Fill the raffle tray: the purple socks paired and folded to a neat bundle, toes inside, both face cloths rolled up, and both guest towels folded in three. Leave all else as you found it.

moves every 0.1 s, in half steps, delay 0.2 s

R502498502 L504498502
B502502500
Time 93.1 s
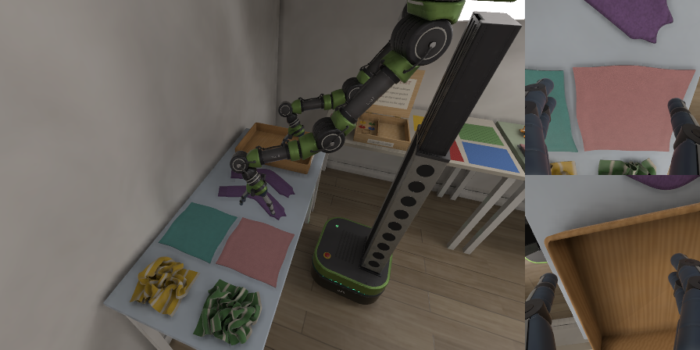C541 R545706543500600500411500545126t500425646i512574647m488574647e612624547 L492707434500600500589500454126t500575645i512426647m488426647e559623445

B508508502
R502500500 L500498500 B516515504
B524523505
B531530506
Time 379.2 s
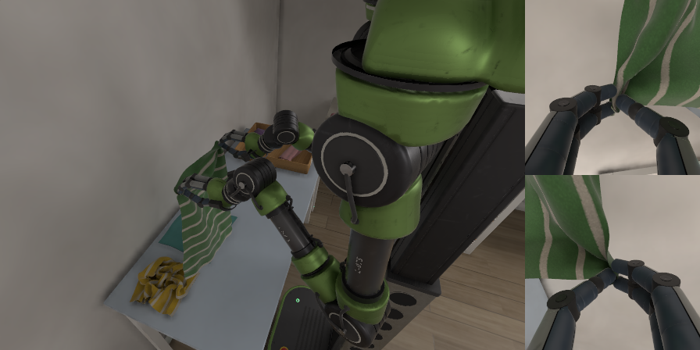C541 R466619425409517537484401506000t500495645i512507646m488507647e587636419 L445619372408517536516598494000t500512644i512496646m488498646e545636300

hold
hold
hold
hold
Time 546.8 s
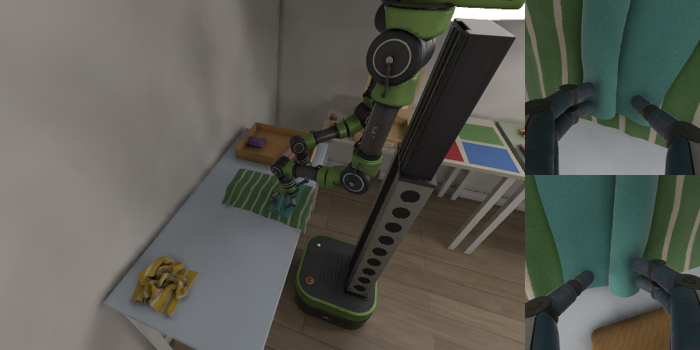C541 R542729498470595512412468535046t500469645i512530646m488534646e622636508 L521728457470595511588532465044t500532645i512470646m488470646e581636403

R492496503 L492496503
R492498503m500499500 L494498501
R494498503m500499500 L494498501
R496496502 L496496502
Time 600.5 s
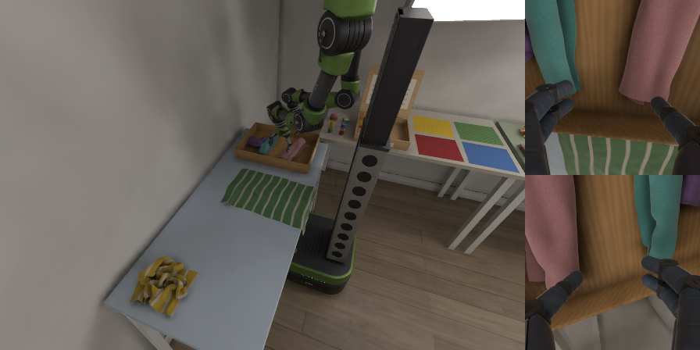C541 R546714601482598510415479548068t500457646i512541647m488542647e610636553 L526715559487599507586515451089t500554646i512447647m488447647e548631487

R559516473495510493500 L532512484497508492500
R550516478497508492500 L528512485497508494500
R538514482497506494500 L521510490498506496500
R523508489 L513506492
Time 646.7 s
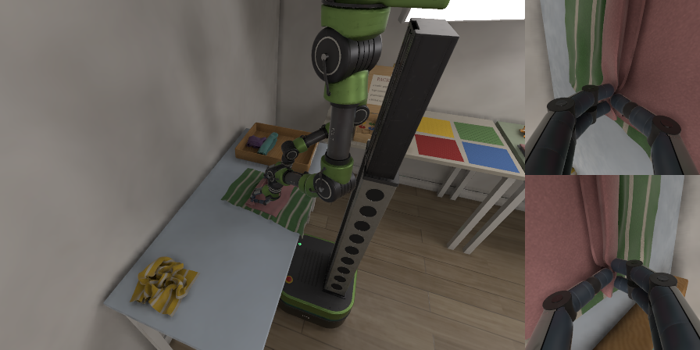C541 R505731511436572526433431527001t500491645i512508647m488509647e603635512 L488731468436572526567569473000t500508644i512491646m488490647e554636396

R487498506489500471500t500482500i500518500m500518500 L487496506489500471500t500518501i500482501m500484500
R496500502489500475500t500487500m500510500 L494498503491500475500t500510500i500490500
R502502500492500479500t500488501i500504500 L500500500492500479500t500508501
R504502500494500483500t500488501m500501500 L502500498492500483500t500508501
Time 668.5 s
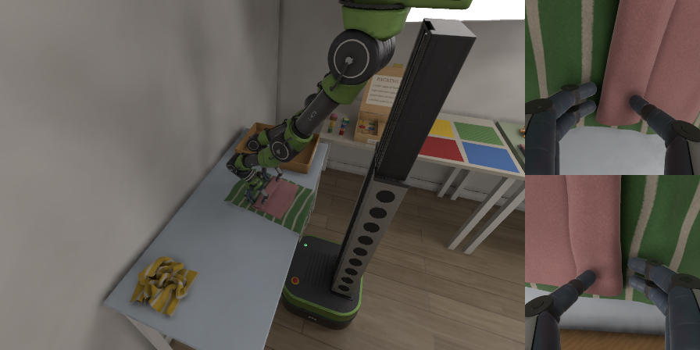C541 R512732508512599495408513537037t500472645i512526647m488526646e560629511 L492732467512599495592487463037t500528645i512473647m488474646e521625434

R514496496499500494500t500500501 L511494495500500496500t500499500
R517492494 L517492492
R521490492 L521490490
R521490492 L523490489
R521490492502500504500t500500499 L521490492502500504500
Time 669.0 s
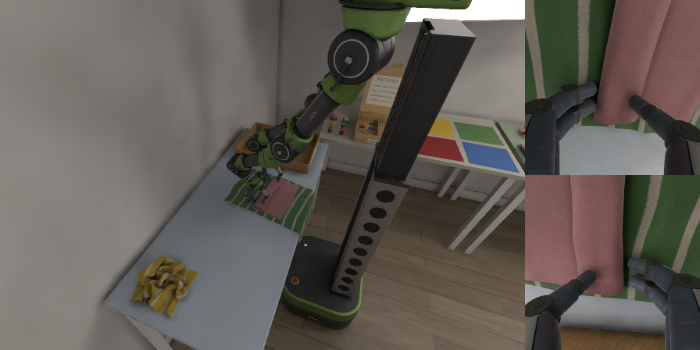C541 R514732508514599494408515537037t500472646i512526647m488526646e561630511 L493732466514599495592485463036t500527645i512473647m488474646e524627432

R519490494 L519490492503500506500t500501500
R519490492503500506500 L519490492503500506500
R519492492503500506500 L521490492503500506500
R523492491503500506500 L521492492
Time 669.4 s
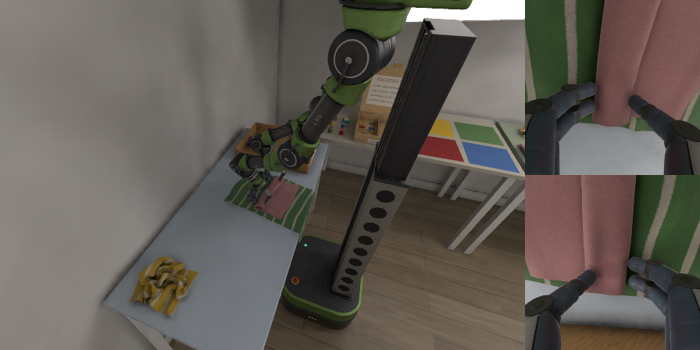C541 R517730506513599495408514537036t500473645i512526647m488526646e568632510 L497730465512599496592487463036t500527645i512473647m488473646e531630427

R525492491501500506500 L523492489503500506500
R525492491501500506500 L525492489
R527492489 L527492489500500504500
R527492489 L527492491
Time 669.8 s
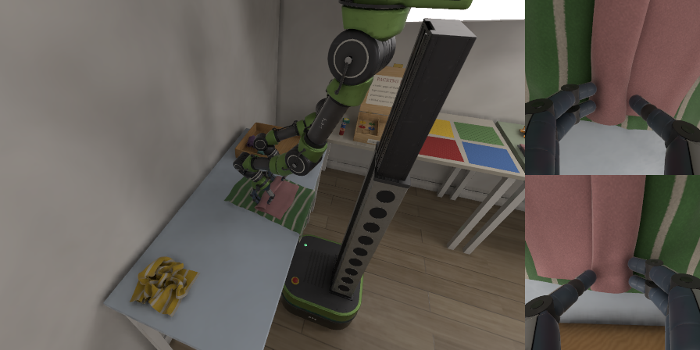C541 R521729505509600497408510537037t500472645i512526647m488526646e576634509 L500729463509600497592490463037t500528645i512473647m488473646e537633422

R525494489 L527494491
R523496491 L523496491
R515496494 L517498492
hold
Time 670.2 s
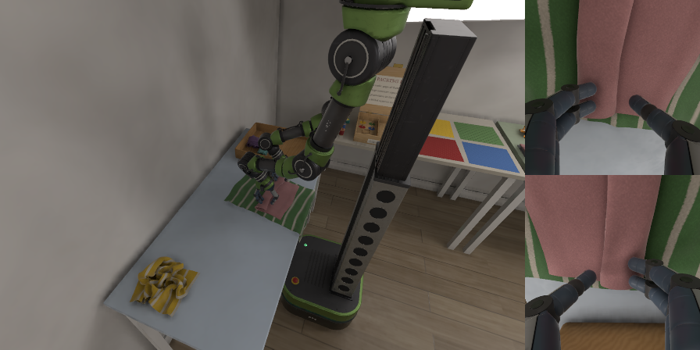C541 R525728503508600497408509537037t500472645i512526647m488526646e582635508 L504728462508600497593492463037t500528645i512473647m488473646e542634418

hold
hold
hold
hold
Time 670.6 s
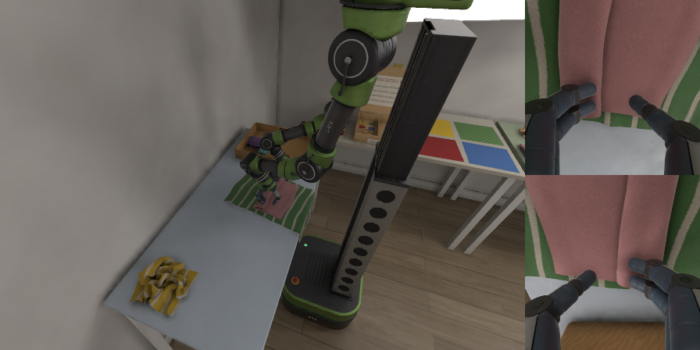C541 R526728503508600497408509537037t500472645i512526647m488526646e583635508 L506728461508600497592491463037t500528645i512473647m488474646e542635417

hold
R504500498
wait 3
R500494500t500496500i500505500m500505500 L502496500t500504500i500495500m500495500
R498492502500500502500t500494500i500506500m500506500 L500494502t500506500i500494500m500494500
R493492505 L494492503t500505500
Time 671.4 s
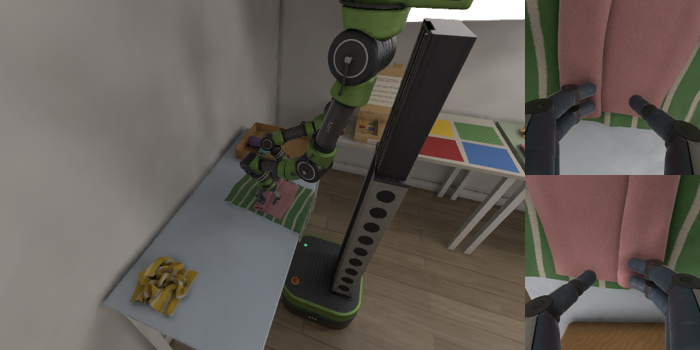C541 R526728503508600497408509537037t500472645i512526647m488526646e583635508 L506728461508600497592491463037t500528645i512473647m488473646e542635417

R485494508 L485494506
R475498509500500500500 L477498509500498498500
R471502509500500496500 L471502511500498496500
R471510511499500494500 L471508511500500496500
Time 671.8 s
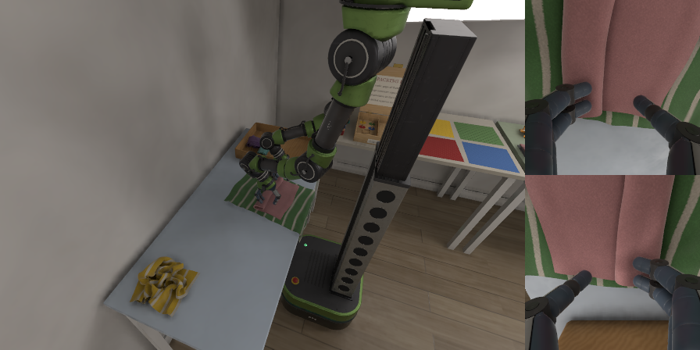C541 R525727504507600497407508537048t500467645i512532647m488532646e581635509 L504727462508600497593491463048t500533645i512468647m488468646e541634419

R475514511497500492500 L475514511498500496500
R485516506497500492500 L485516506498500496500
R494514503 L492516503497500494500
R500510500
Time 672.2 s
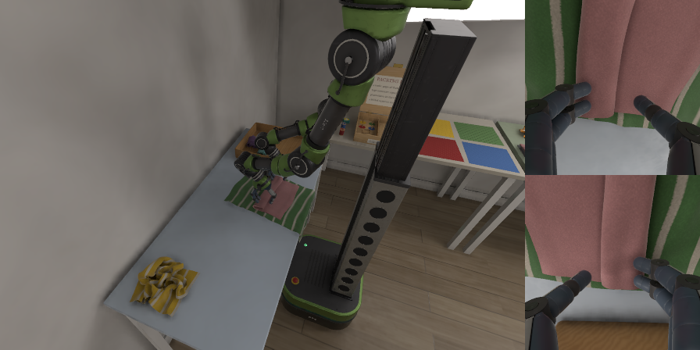C541 R520729505511599496408512537048t500467645i512532647m488532646e572633509 L499729464511599496592489464048t500534645i512468647m488468646e534632424

hold
L502500500
L502500500
hold
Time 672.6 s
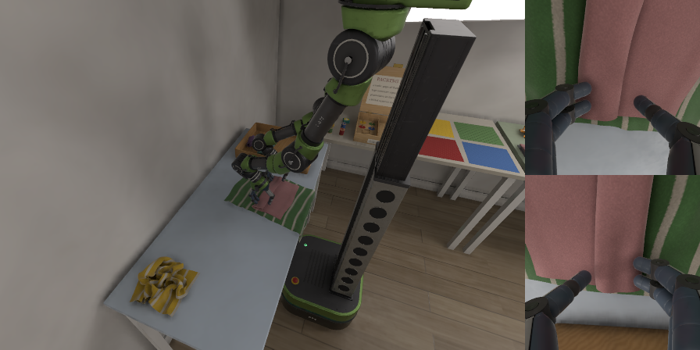C541 R519730506513599495408513537048t500467645i512532647m488532646e570633510 L499730464513599495592486464048t500534645i512468647m488468646e531631426

hold
R508500497500498498500 L508498497
R513500492 L515498494
R521500490500498500500 L521498492500500502500
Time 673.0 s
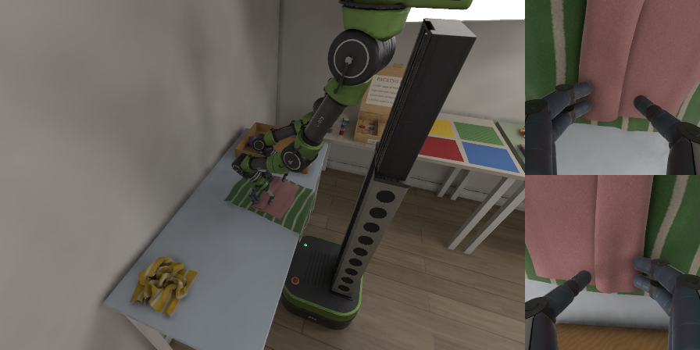C541 R519730506513599495408514537048t500467645i512532647m488532646e570633510 L499730464513599495592486464048t500534645i512468647m488468646e531631426

R523498489500500504500 L523498489502500504500
R525496491 L525498489503500506500
R525496491503500506500 L525498489503500506500
R525498491503500506500 L525498491503500506500
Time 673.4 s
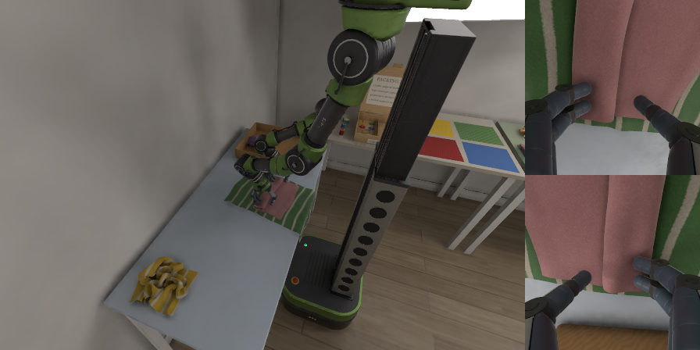C541 R523730504512599495408513536048t500467645i512532647m488532646e574634509 L502730462511599496592488464048t500534645i512468647m488468646e536633422

R525498491503500506500 L523496491503500506500
R523498491501500506500 L525498491503500506500
R523498491501500506500 L525498489501500506500
R523498491 L523498491
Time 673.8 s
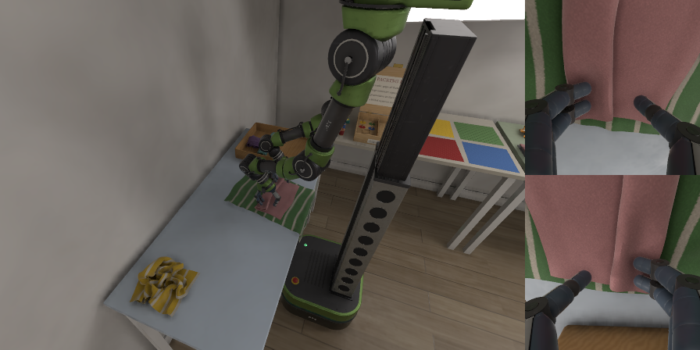C541 R526730503509600497407509536048t500467645i512532647m488532646e581635508 L506730461508600497593492463048t500534645i512468647m488468646e542634418

R523496491 L523498491
L515498494
hold
hold
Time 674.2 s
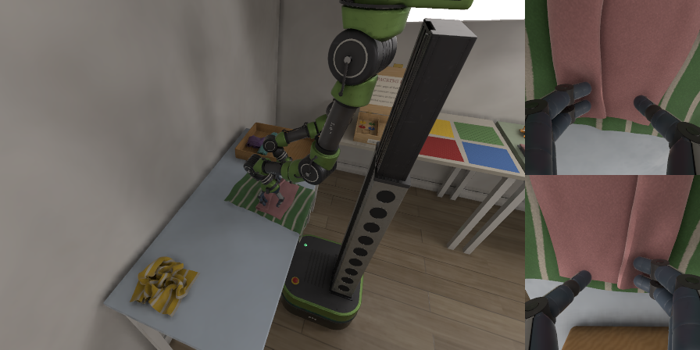C541 R530730501507600497407508536048t500467645i512532647m488532646e586636508 L510730459506600497593493463048t500534645i512468647m488468646e546635415

R502500498
hold
hold
R504490500t500496500i500504500m500504500
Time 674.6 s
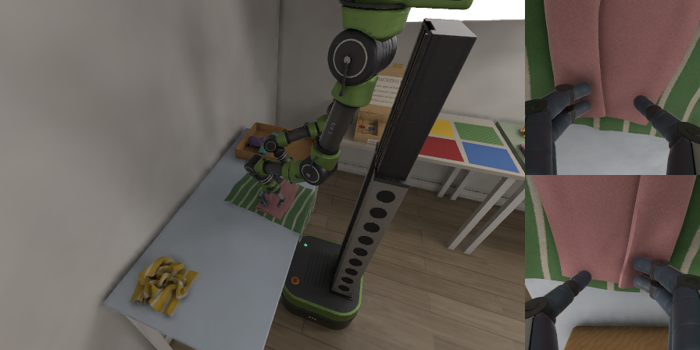C541 R530730501507600497407508536048t500467645i512532647m488532646e587636508 L510730459506600497593493463048t500534645i512468647m488468646e546635415

R502480500500502500500t500494500i500506500m500506500
R490480503
R477484509502502502500
R465496514
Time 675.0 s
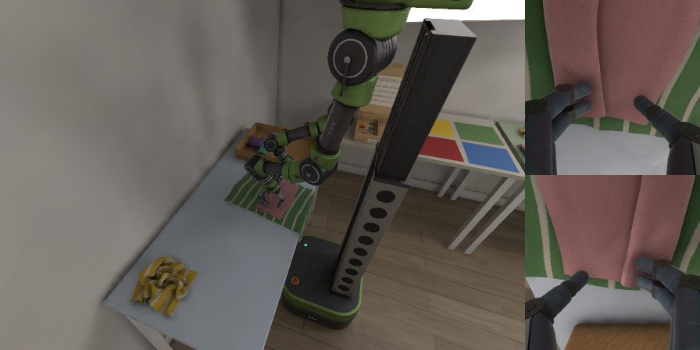C541 R530727501507600497407508537058t500462645i512537647m488537646e588636508 L510730459506600497593493463048t500534645i512468647m488468646e546635415

R460506517500500498500i500501500m500501500
R461514514
R471522511
R485526506
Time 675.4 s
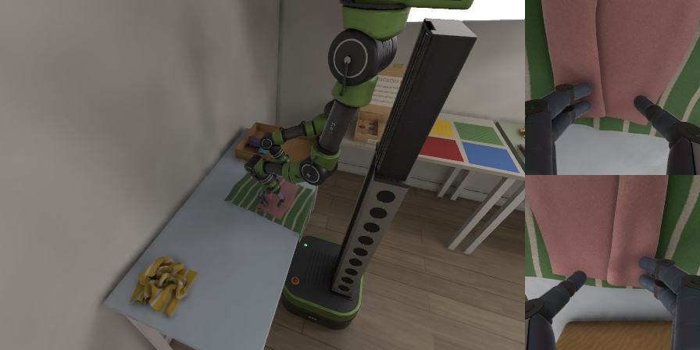C541 R523728504507600497407508537060t500461645i512538647m488538646e580635509 L510730459506600497593493463048t500534645i512468647m488468646e546635415

R494524503
R498516500
R502508500
hold
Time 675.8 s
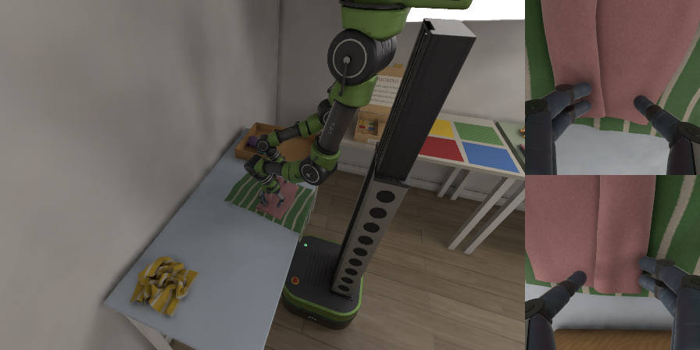C541 R521732505508600497407508537060t500461645i512538647m488538646e575634509 L510730459506600497593493463048t500534645i512468647m488468646e546635415

hold
hold
L502488500500502498500t500506500i500494500m500494500
L500480500500502496500
L488478503
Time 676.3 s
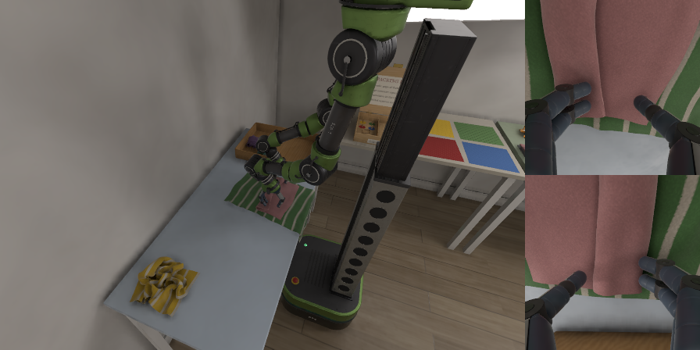C541 R521732505508600497407508537060t500461645i512538647m488538646e575634509 L510729459507600497593493463051t500535645i512467647m488467646e546635415

L475484509i500498500m500498500
L463494514
L460504517
L461516514
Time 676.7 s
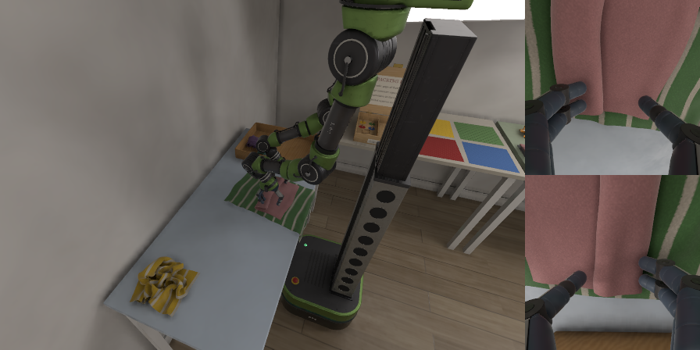C541 R521732505508600497407508537060t500461645i512538647m488538646e575634509 L506727461508600497592491463060t500539645i512462647m488462646e543635417

L469522512
L483524506
L494522503
L500516500
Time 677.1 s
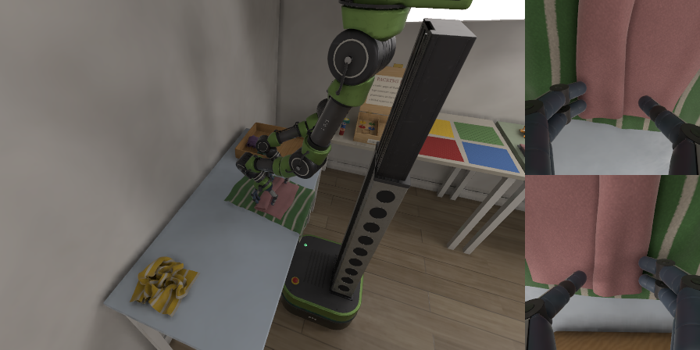C541 R521732505508600497407508537060t500461645i512538647m488538646e575634509 L500730463508600497592491463060t500539645i512462647m488462646e536633422

L502508500
hold
hold
hold
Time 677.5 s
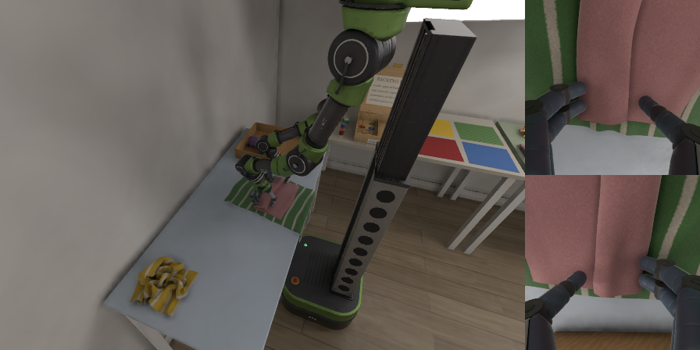C541 R521732505508600497407508537060t500461645i512538647m488538646e575634509 L500732463508600497592491463060t500539645i512462647m488462646e535632424

R496494500500500496500t500505500i500495500m500495500 L498494500500498498500t500495500i500505500m500505500
R490490503497500494500 L494492503500498496500
R485490506497500494500t500505500i500495500m500495500 L488492503t500495500i500505500m500505500
R485494506t500501500i500499500m500499500 L487496506498500496500t500498500i500501500m500501500
R485498506t500507499i500495499m500495499 L485498506t500493499i500506499m500505499
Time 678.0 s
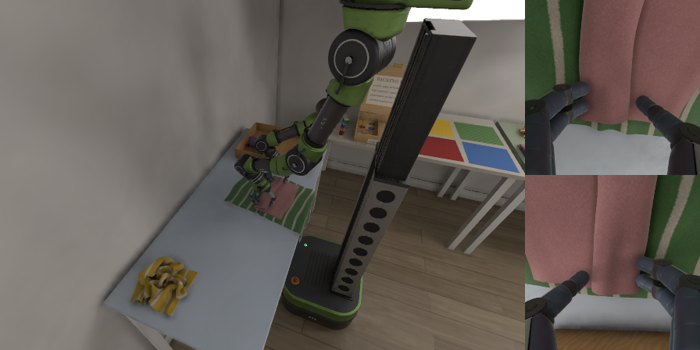C541 R520731505510599496408511537051t500465645i512534647m488534646e572633509 L499731464510599497593490463051t500535645i512466647m488466646e533632424

R485500506t500503500i500497500m500498500 L485500506500500500500t500497500i500502500m500502500
R487502506t500508499i500493499m500494499 L485502506t500492498i500507499m500507499
R487502506t500498501i500501500m500500501 L488502503t500502501i500499501m500500501
R489502505i500502500 L487502506t500503501
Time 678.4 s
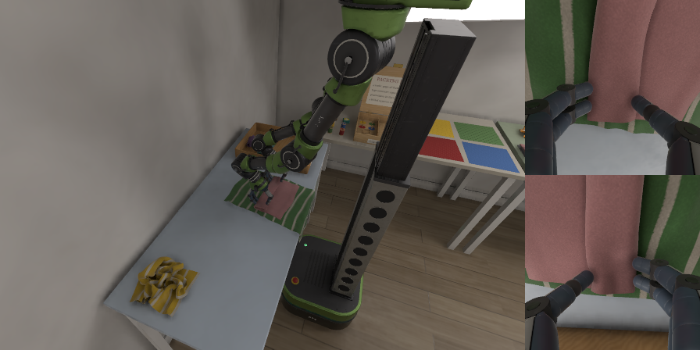C541 R517732506511599496408512537043t500470645i512530646m488531646e567632510 L496732465510599496592489463042t500529645i512470646m488470646e530630427

R489502505t500495501 L488502503
R490502503m500501500
hold
hold
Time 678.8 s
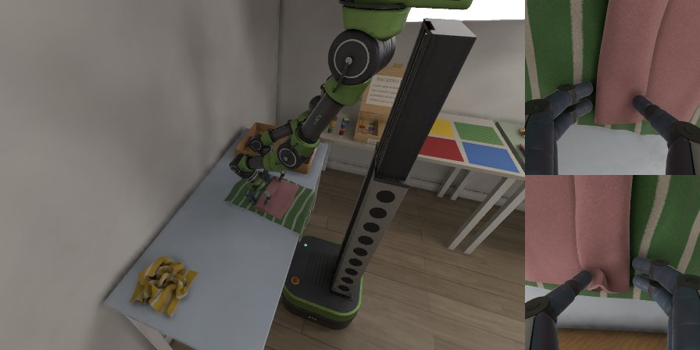C541 R514732507511599496408512537048t500466646i512531646m488531647e564631510 L494732466510599496592489463046t500532646i512469647m488469647e527628429

L502500500
hold
Rt500501500
hold
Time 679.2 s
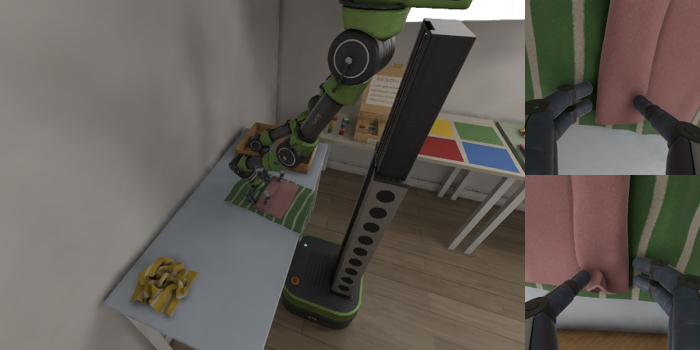C541 R514732507511599496408512537048t500466646i512531646m488532647e564630510 L494732466510599496592489463046t500532646i512469647m488469647e527628429

hold
R502490500502500502500t500503500i500498500m500497500 L500488500t500497500i500504500m500503500
R502480500502500504500t500511500i500490500m500495500 L500480500500500502500t500495500i500506500m500506500
R508472497503500506500m500495500 L508472497501500506500t500495500i500506500
R515470494503500510500t500506500i500495500m500495500 L515470494503500508500t500494500i500506500m500506500
R529476489503498510500t500503500i500497500m500495500 L529476489503500510500t500494500m500505500
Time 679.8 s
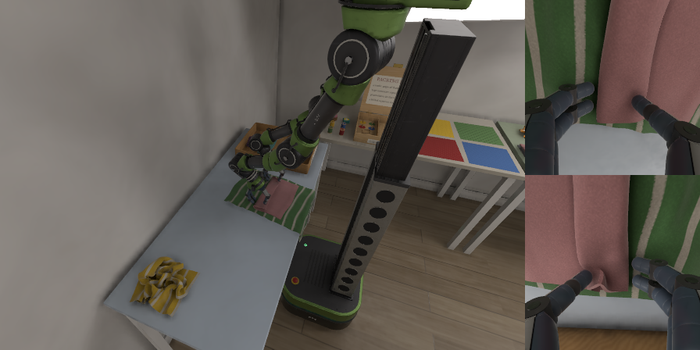C541 R514730507510599497408510537038t500472646i512526646m488528647e567632510 L494730466510599496593490463039t500529646i512473647m488473647e529630428

R539484486505500511500i500499500m500499500 L539484486503500512500t500495499i500504499m500504499
R542496483506500513500t500505498i500497499m500498499 L542496483506500513500t500498500i500502500m500502500
R541506485506500515500t500501500i500499500m500497500 L540506483506500515500i500501500
R531516488506500515500t500499500 L531514486506500515500
